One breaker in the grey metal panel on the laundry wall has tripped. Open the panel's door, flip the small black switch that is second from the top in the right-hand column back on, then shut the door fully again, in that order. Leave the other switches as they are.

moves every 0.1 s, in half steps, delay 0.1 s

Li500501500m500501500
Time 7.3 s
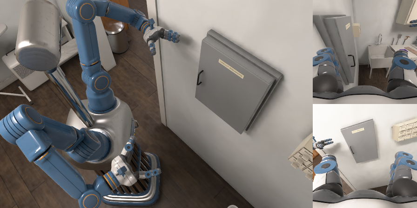C559 R473709319578507563558531425114t500428616i515570617m485570617e387661331 L494715457563507423423495437114t500572616i515429617m485429617e411664462

R506504514498498501500t500505500i500494500m500494500 Lt500495500i500505500m500505500
R517512536494496505500t500511500i500488500m500488500 Li500505500m500505500
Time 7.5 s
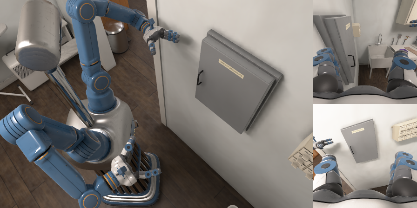C559 R473709319578507563558531425114t500428616i515570617m485570617e387661331 L494715457563507423423495437114t500572616i515430617m485430617e411664462

R526520555489492509500t500511500i500489500m500489500 Lt500495500i500505500m500505500
R533526568486490513500t500510499i500490499m500490499 Lt500496500i500504500m500504500
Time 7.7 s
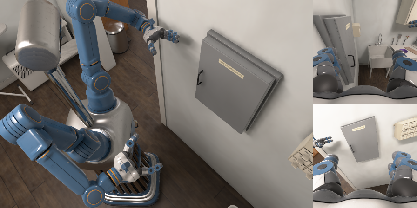C559 R475710323576509564559530425109t500433617i515564618m485564618e386661331 L494715457563507423423495437112t500568616i515434618m485434618e411664462

R538528578483488514500t500510499i500490499m500490499 Lt500495500i500504500m500504500
R541532582482486513500t500511500i500489500m500489500 Li500504500m500504500
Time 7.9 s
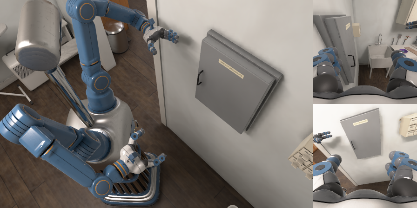C559 R480714333572519567561528426093t500441616i515556618m485556618e386661331 L494715457563507423423495437106t500565616i515437618m485437618e411664462

R541534582479486515500t500511500i500488500m500488500 Lt500496500i500504500m500504500
R540532584479486515500t500512500i500488500m500488500 Lt500496500i500504500m500504500
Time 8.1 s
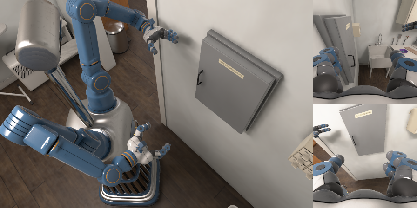C559 R485718342567527569564526428080t500447616i515550617m485550617e388661330 L494715457563507423423495437100t500562616i515439618m485439618e411664462

R542532585480486513500t500511500i500488500m500488500 Lt500496500i500504500m500504500
R542534585480488511500t500511500i500488500m500488500 Lt500496500i500504500m500504500
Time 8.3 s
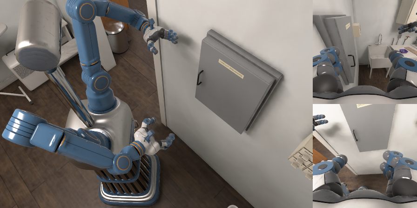C559 R489721352561536570566524429067t500454616i515544618m485544618e390661328 L494715457563507423423495437096t500560616i515441618m485441618e411664462

R540534584483490510500t500512500i500488500m500488500 Lt500496500i500504500m500504500
R540534584483490508500t500508500i500494500m500494500 Lt500496500i500504500m500504500
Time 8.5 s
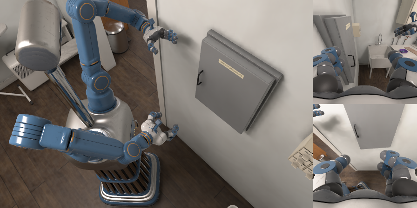C559 R494725361556544570569522431055t500460616i515537618m485537618e396661324 L494715457563507423423495437092t500558616i515444618m485444618e411664462

R542534585484492506500t500506499i500495499m500495499 Lt500496500i500504500m500504500
R542532585486494504500i500497500m500497500 Lt500496500i500504500m500504500
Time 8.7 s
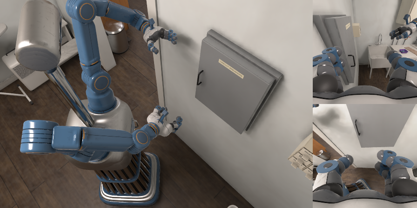C559 R499729371552550569571519432045t500465616i515533618m485533618e403662320 L494715457563507423423495437087t500556616i515446618m485446618e411664462

R542532587487494501500t500504499i500497499m500497499 Lt500496500i500504500m500504500
R542534587488496499500t500509497i500493498m500493498 Lt500496500i500504500m500504500
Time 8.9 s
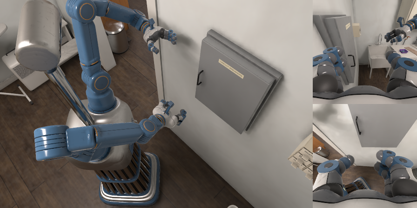C559 R504733380550554568572517433042t500467616i515531617m485531617e413663316 L494715457563507423423495437083t500554616i515448618m485448618e411664462

R540536584490500497500t500501500i500499500m500499500 Lt500496500i500504500m500504500
R540534584493502494500t500505499i500495499m500495499 Lt500496500i500504500m500504500
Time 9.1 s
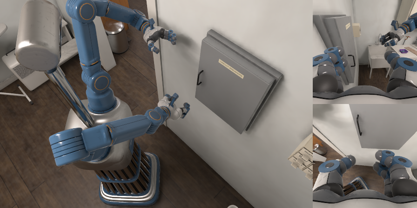C559 R507736387549556566573514434037t500470615i515530617m485530617e425666314 L494715457563507423423495437080t500552616i515449618m485449618e411664462

R542534585496502493500t500498502i500500501m500500501 Lt500496500i500504500m500504500
R545536584496504491500t500502500i500498500m500498500e613560512 Lt500496500i500504500m500504500
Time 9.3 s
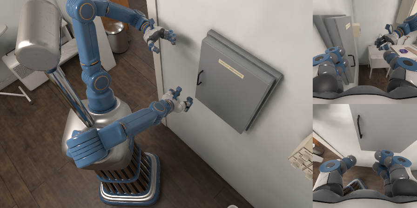C559 R513741399551557564573510433033t500472615i515528616m485528616e436670315 L494715457563507423423495437075t500549616i515452618m485452618e411664462

R545536584497506489500t500498501i500501501m500501501e610566523 Lt500496500i500505500m500505500
R545536584499508487500e605574532 Lt500496500i500505500m500505500
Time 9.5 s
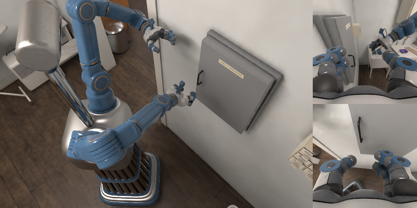C559 R518745409554556563573506432033t500472615i515527617m485527617e449676316 L494715457563507423423495437070t500547616i515454618m485454618e411664462

R544538579501510488500 Lt500495500i500505500m500505500
R544536573501510488500i500501500m500501500 Lt500495500i500505500m500505500
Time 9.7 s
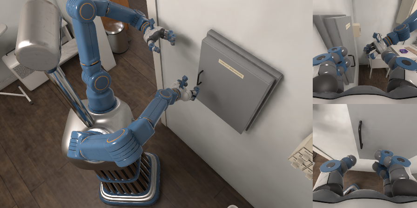C559 R523749418558554561571503429034t500471616i515528617m485528617e460684320 L494715457563507423423495437065t500545616i515457618m485457618e411664462

R541534562503508490500 Lt500495500i500505500m500505500
R536532550502504494500 Lt500495500i500505500m500505500
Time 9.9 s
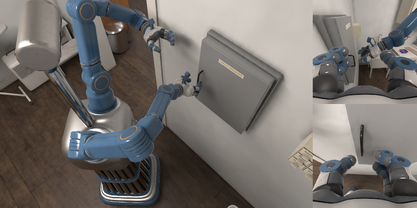C559 R526752424562552559569501428035t500471616i515528617m485528617e469692325 L494715457563507423423495437061t500543616i515459618m485459618e411664462

R531526536 Lt500495500i500505500m500505500
R526520526 Lt500494500i500506500m500506500
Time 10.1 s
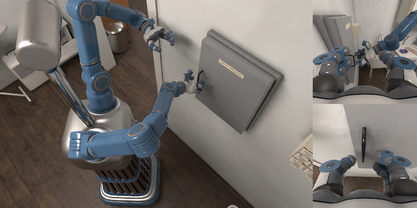C559 R531756431564550559568500426035t500470616i515528617m485528617e474697331 L494715457563507423423495437055t500539616i515462618m485462618e411664462

R515514515 Lt500494500i500506500m500506500
R505506506 Lt500494500i500506500m500506500
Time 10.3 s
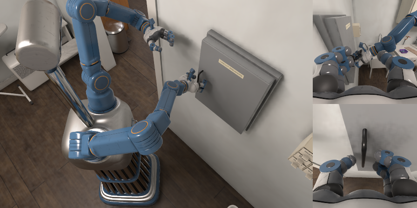C559 R534758433564550558568500426035t500470616i515528617m485528617e476700334 L494715457563507423423495437049t500536616i515465618m485465618e411664462

Lt500494500i500506500m500506500
Lt500494500i500506500m500506500
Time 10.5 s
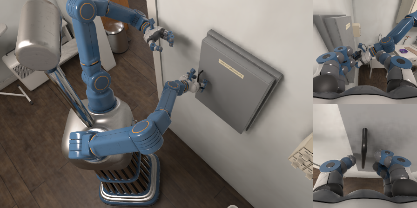C559 R534759434564550559568500426035t500470616i515529617m485529617e477700335 L494715457563507423423495437042t500533616i515468618m485468618e411664462

Lt500494500i500506500m500506500
Lt500494500i500506500m500506500
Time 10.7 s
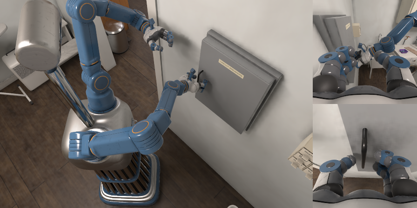C559 R534759434564550559568500426035t500470616i515529617m485529617e477700335 L494715457563507423423495437036t500530616i515471618m485471618e411664462

Lt500494500i500506500m500506500
Lt500494499i500506499m500506499
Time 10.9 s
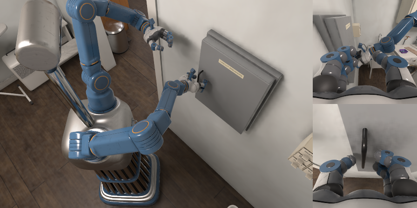C559 R534759434564550559568500426035t500470616i515529617m485529617e477701335 L494715457563507423423495437029t500526616i515474618m485474618e411664462

Lt500494499i500506499m500506499
Lt500494500i500506500m500506500
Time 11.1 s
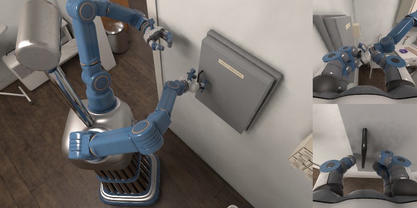C559 R534759434564550559568500426035t500470616i515529617m485529617e477701335 L494715457563507423423495437024t500524616i515477618m485477618e411664462

Lt500495500i500505500m500505500
Lt500495500i500505500m500505500
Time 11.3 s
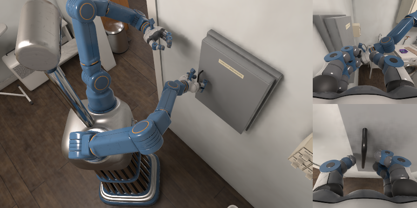C559 R534759434564550559568500426035t500470616i515529617m485529617e477701335 L494715457563507423423495437016t500520616i515480618m485480618e411664462

Lt500495500i500506500m500506500
Lt500495500i500506501m500506501
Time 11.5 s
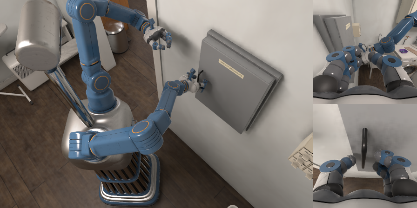C559 R534759434564550559568500426035t500470616i515529617m485529617e477701335 L494715457563507423423495437013t500518616i515482618m485482618e411664462

Lt500495500i500507502m500507502
Rt500502500i500497500m500497500 Lt500494500i500508501m500508501
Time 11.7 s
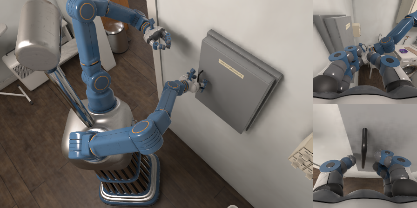C559 R534759434564550559568500426035t500470616i515529617m485529617e477701335 L494715457563507423423495437006t500514616i515486619m485486619e411664462

Rt500505500i500495500m500495500 Lt500494499i500507499m500507499
Lt500497500i500505499m500505499
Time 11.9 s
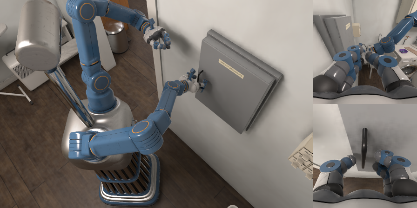C559 R534759434564550559568500426035t500471616i515528617m485528617e477701335 L494715457563507423423495437002t500512616i515488621m485488621e411664462

Rt500505500i500495500m500495500 Lt500495497i500505498m500505498
Rt500505500i500495500m500495500 Lt500491493i500510495m500510495
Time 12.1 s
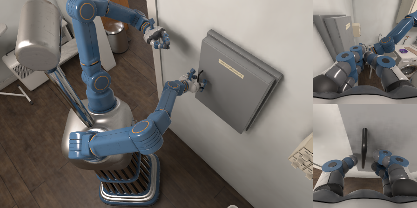C559 R534759434564550559568500426028t500474616i515525617m485525617e477701335 L494715457563507423423495437000t500509616i515492620m485492620e411664462

Rt500505500i500495500m500495500 Lt500486488i500515491m500515491
Rt500505500i500495500m500495500 Lt500488490i500513492m500513492
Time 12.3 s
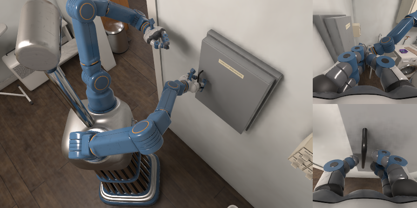C559 R534759434564550559568500426022t500477616i515522617m485522617e477701335 L494715457563507423423495437000t500506613i516495618m485495618e411664462

Rt500505500i500495500m500495500 Lt500502503i499499501m501499501
Rt500505500i500495500m500495500
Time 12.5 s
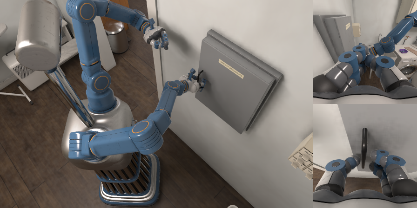C559 R534759434564550559568500426017t500480616i515520618m485520618e477701335 L494715457563507423423495437000t500503611i517498617m483498617e411664462

Rt500505500i500494500m500494500 Lt500504504i498497502m502497502
Rt500502500i500494501m500494501
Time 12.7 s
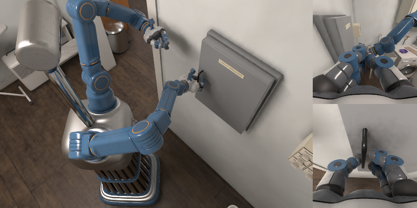C559 R534759434564550559568500426012t500482616i515517618m485517618e477701335 L494715457563507423423495437000t500505614i517495618m483495618e411664462

Rt500499499i500493502m500493502
Rt500499500i500492501m500492501 Lt500500499i498502499m502502499
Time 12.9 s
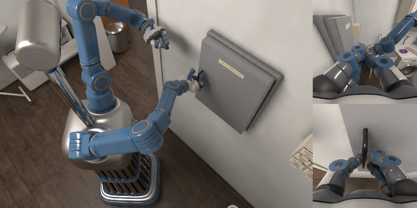C559 R534759434564550559568500426009t500483616i515515618m485515618e477700335 L494715457563507423423495437000t500506615i517495618m483494618e411664462

Ri500493499m500493499 Lt500500499
Rt500501500 Li499502499m501502499
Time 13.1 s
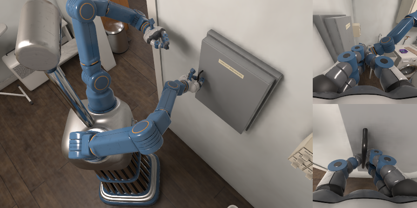C559 R534759434564550559568500426007t500482616i515512621m485512621e477701335 L494715457563507423423495437000t500506615i516495618m484494618e411664462

Rt500506497i500495497m500495497
Rt500512492i500492494m500491494
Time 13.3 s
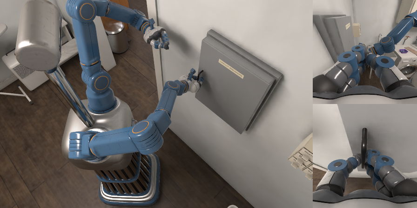C559 R534759434564550559568500426004t500482616i515508619m485509620e477701335 L494715457563507423423495437000t500506614i516495618m484495618e411664462

Rt500517488i500488491m500486490 Lt500499500
hold
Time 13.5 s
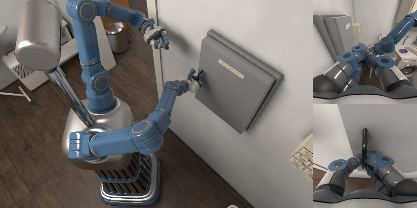C559 R534759434564550558568500426000t500484615i515505617m484509619e477701335 L494715457563507423423495437000t500506614i516495618m484495618e411664462

Rt500515490i500491494m501485490
Rt500514491i499492495
hold
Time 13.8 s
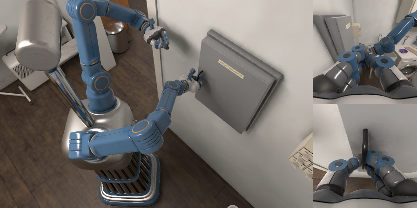C559 R534759434564550558568499426000t500485614i516504616m484509619e477700335 L494715457563507423423495437000t500506615i516495618m484495618e411664462

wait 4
L499500498
L508502488500494506500
R497498497 L517504478502488515500
